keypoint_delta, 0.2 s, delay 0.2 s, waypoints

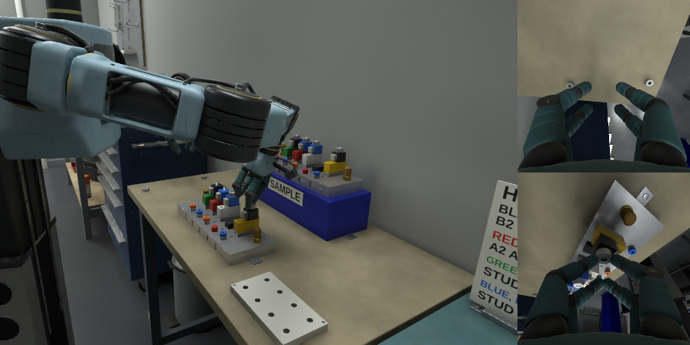R -23 316 806, -33 93 15, -42 0 -91, 15, tips 18 -15 130, 19 16 131, -19 5 127, -19 -7 128. L -257 297 1206, 0 100 0, -80 0 -60, 32, tips 18 24 131, 19 -24 131, -19 -24 131, -19 24 131. Base. Camera 1288, 1 30 95, 100 -2 0

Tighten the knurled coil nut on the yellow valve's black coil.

R473502481584500523572500585t500509497i500485495m500495498r500505498 L500499499495501498503501503t500501500i500500499m500500500r500501500 B500500500
